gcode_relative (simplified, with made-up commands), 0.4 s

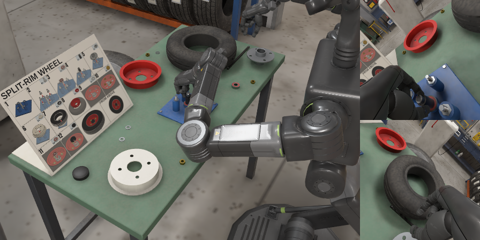R 370 -427 167, 0 0 -100, 100 -1 0, 11, tips 15 28 125, 15 65 125, 6 43 73, -10 40 66, -21 39 60. L 497 -66 66, 0 -1 -100, -99 17 0, 9, tips 15 -29 125, 15 -61 126, 7 -45 64, -10 -42 58, -22 -41 52. Base. Camera 92 984 940, 29 -69 -66, -92 -38 0

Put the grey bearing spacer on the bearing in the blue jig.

T1 G91 G1 X0.0 Y0.0 Z0.0 A0.0 B0.0 C0.0 S10.5
T2 G91 G1 X-0.3 Y-0.1 Z-0.5 A0.0 B0.0 C0.0 S12.4
T2 M100 (thumb) -1.0 11.5 2.0
T2 M100 (index) -1.2 -11.5 2.9
